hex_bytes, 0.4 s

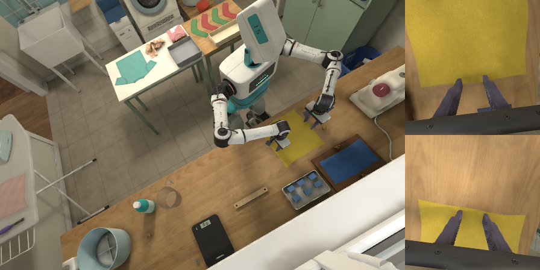R 226 1196 412, -1 100 0, -49 0 87, 49. L 449 1194 540, 0 100 0, -49 0 87, 49. Base. Camera 1230, -17 90 39, 98 18 0

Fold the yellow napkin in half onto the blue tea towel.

8007FE8D38008008009E97FA7F98DB8008008009E0800800800
